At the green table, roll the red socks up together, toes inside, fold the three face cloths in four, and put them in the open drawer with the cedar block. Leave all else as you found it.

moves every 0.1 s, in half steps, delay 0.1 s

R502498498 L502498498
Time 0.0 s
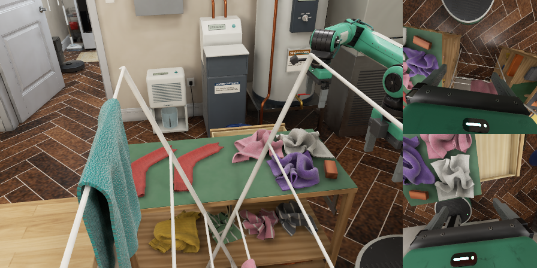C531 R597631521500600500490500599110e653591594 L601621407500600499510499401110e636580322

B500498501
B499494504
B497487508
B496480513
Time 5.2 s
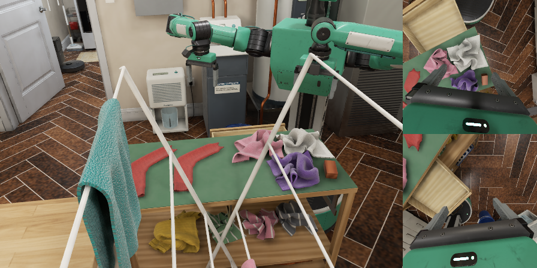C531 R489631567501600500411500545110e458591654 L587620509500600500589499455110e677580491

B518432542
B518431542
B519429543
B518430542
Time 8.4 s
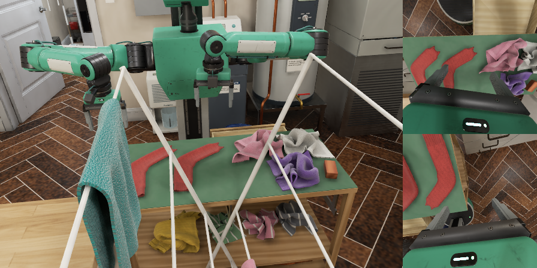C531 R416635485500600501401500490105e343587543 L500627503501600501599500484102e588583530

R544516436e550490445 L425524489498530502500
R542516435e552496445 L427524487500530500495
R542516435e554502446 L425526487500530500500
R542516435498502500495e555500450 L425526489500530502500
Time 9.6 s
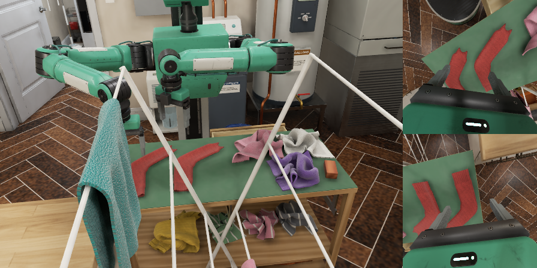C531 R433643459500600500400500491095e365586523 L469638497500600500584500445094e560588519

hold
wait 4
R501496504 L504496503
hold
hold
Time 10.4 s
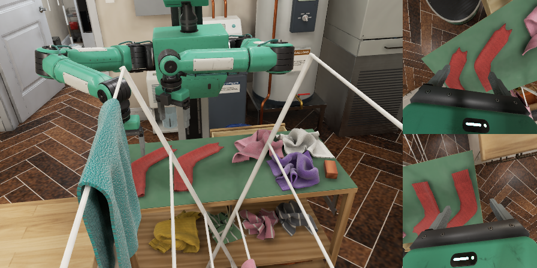C531 R433643459500600500400500491095e365586523 L469638497500600500584500445094e560588519

hold
R507514493500500502496 L487520501500506500496
R513530486500500502491 L473542501500514500492
R514540482500498500500 L465552499500518500500
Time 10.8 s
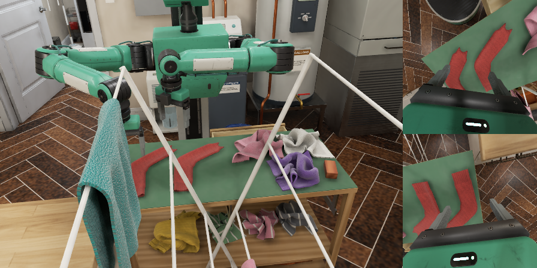C531 R434645458500600500400500491086e367588521 L467641497500600500582500443086e557591518

R512538482498498500496 L467550499500518500496
R513538484 L467550503500518500500
R513536484500498500496 L469548502498516500495
R514538482 L469550502500516500500
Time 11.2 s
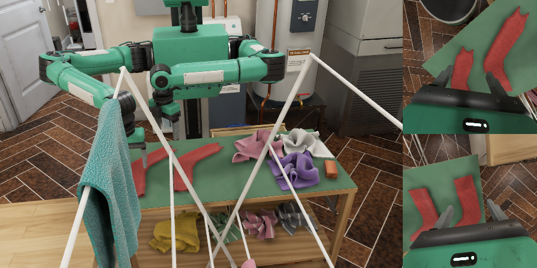C531 R437654454500600500400500490078e370592518 L459652497500600500573500432077e550597516

R511536484 L471548500500516502500
R508538491 L482546500
R504538499e507516493 L496540501
R502540502e505516495 L502540502
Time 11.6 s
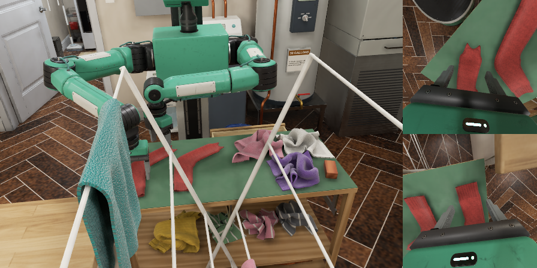C531 R439663451500600501401500490078e373596516 L454663496500600500567500426077e546604515

R502536502e505516495 L502536502
R502526502 L502526502
R502514502 L502516502
R502508502 L502508502
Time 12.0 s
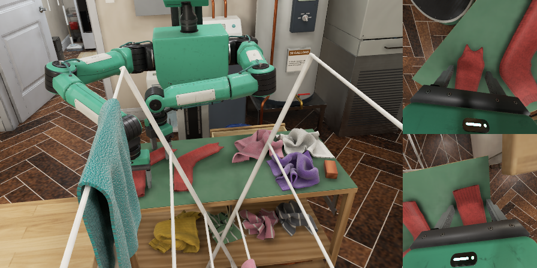C531 R439670451500600500401500490078e373598515 L454670496500600500567500426077e546607515

R502512502 L502508502
R502514502 L502506500
hold
hold
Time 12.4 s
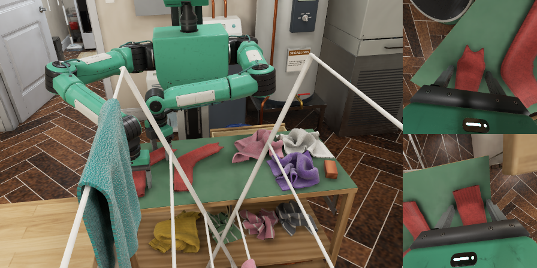C531 R439670451501600500401501490077e373598515 L454671497500600499567499426077e545607515

R502504502 L502500500
R502496502500500502497 L502496500502500500497
R502494502
R502494502498500502497 L502496502500502502497
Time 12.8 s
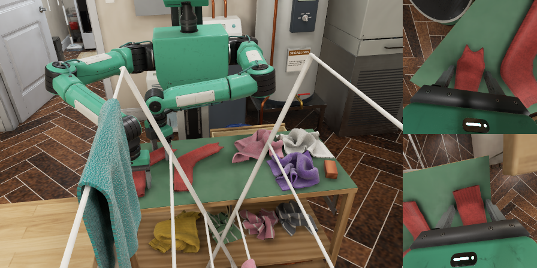C531 R439670450501600500401501490074e373598515 L454671496501600500567500426074e545607515

hold
R499496504500500502497 L502496502500500500497
hold
R502498502500500500497 L502498502500500500497
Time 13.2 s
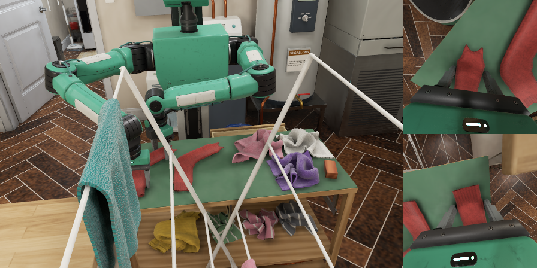C531 R439669451500600500401500490069e373598515 L454671496500600500567500426068e545607515

hold
R502496502500500500497 L502498502500500500497
hold
R502498502500500500497 L502498502500500500497
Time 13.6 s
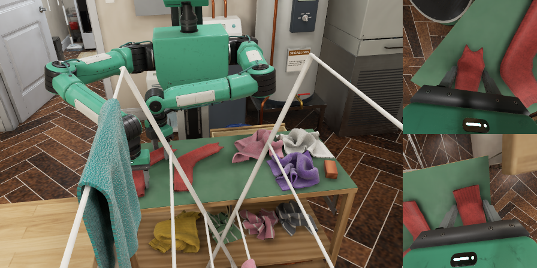C531 R439669451500600500401500490063e373598515 L454671496500600500567500425062e545607515

hold
R502498502500500500497 L502498502500500502497
hold
hold
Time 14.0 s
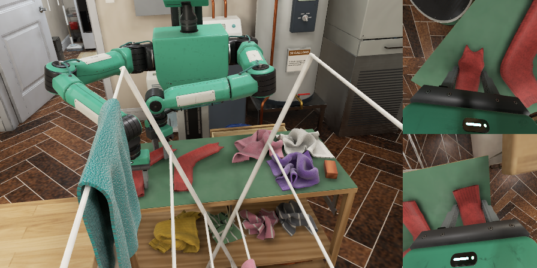C531 R439669451500600500401500490057e373598515 L454671496500600500567500425056e546607515

hold
R502498502500500500497 L502500502500500500497
R502498502500500500496 L502498502500500500496
R502498502500500500497 L502498502500500500497
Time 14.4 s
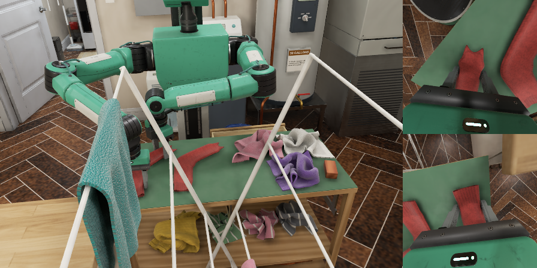C531 R439669451500600500401500490053e373598515 L454671496500600500567500425052e546607515

hold
R502498500500500500497 L502498502500500500497
hold
R502498502
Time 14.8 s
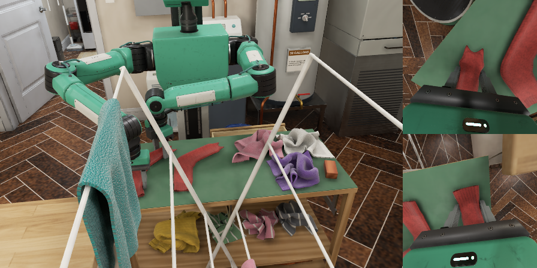C531 R439669451500600500401500490048e373598515 L454671496500600500567500425047e546607515

hold
R502496502498500502497 L502498502498500500497
R502496502498500502496 L502498502498500500496
R502498502500500500497 L502498502500500500497
hold
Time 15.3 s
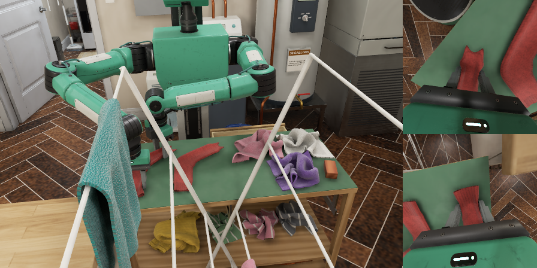C531 R439669451500600500401500490042e373598515 L454671497500600500567500425041e545607515

R502498502500500500497 L502500500500500500497
hold
L502498502
hold
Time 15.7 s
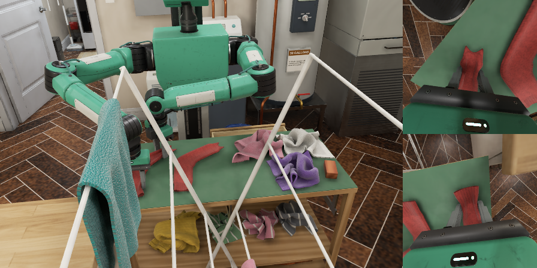C531 R439669451500600500401500490039e373598515 L454671496500600500567500425038e545607515

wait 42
R502498502500500500497 L502498502500500500497
R502498502500500500496 L502498502500500500508
R502498502500500500497 L502498502500500500497
hold
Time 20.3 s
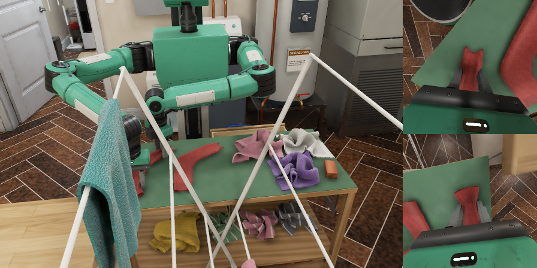C531 R439669451500600500401500490033e373598515 L454671496500600500567500425032e545607515

R502498502500500500497 L502498502500500500497
hold
R502496502500500500497
hold
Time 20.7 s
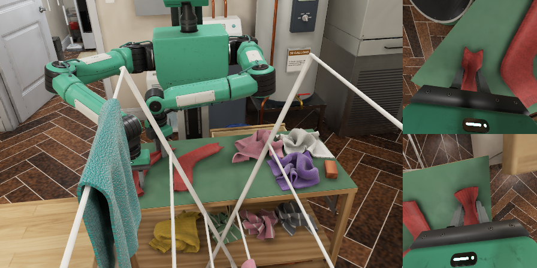C531 R439669451500600500401500490027e373598515 L454671496500600500567500425029e545607515

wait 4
R502498502500500500503
hold
hold
R500498500500500502497
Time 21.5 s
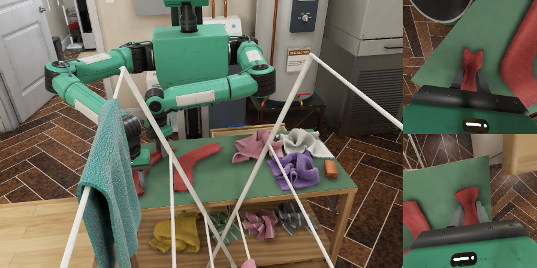C531 R439669451500600500401500490030e373598515 L454671496500600500567500425029e545607515

hold
R502498502
hold
hold
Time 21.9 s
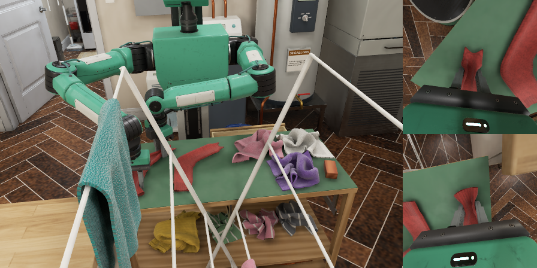C531 R439669451500600500401500490027e373598515 L454671496500600500567500425029e545607515

hold
hold
R502498502500500500503
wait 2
R502496502498500500497
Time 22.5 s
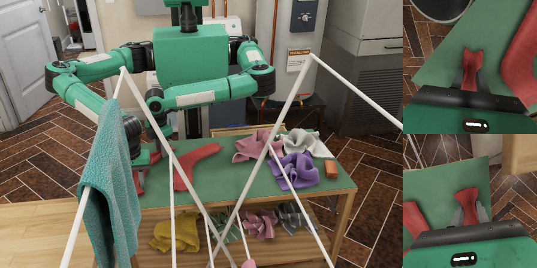C531 R439669451500600500401500490030e373598515 L454671496500600500567500425029e545607515

hold
R502498502500500500509
R502498502
hold
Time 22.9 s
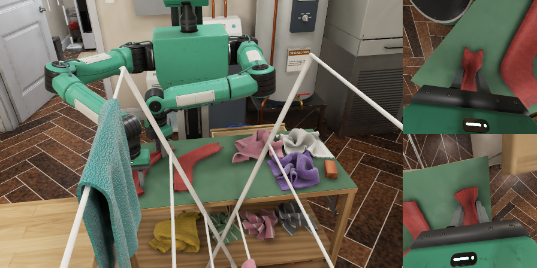C531 R439669451500600500401500490029e373598515 L454671496500600500567500425029e545607515

hold
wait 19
R502498502500500500497 L502498502500500500497
R502498502500500500496 L502498502500500500508
R502498502500500500497 L502498502500500502497
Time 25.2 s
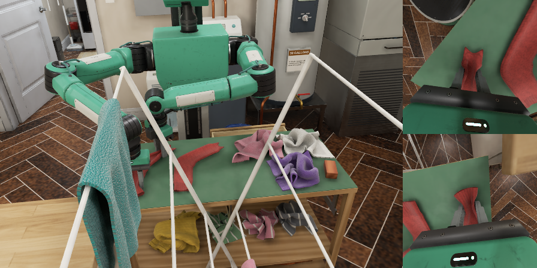C531 R439669451500600500401500490025e373598515 L454671496500600500567500425026e545607515

hold
R502498502500500500497 L502498500500500500497
hold
R502496502500500500497 L502498502500500500497
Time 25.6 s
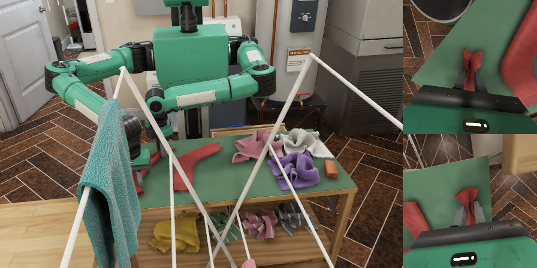C531 R439669451500600500401500490020e373598515 L454671496500600500567500425020e545607515

hold
hold
R502498500
R502498500500500500497 L502498502498500500497
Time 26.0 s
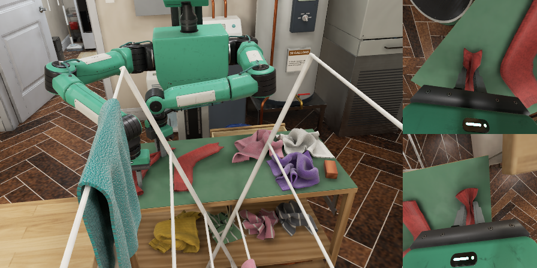C531 R439669451500600500401500490017e373598515 L454671496500600500567500425017e546607515

R502498502500500500496 L502498502498500500496
R502498502498500500497 L502498502500500500497
hold
R502498502500500502497 L502498502500500500497
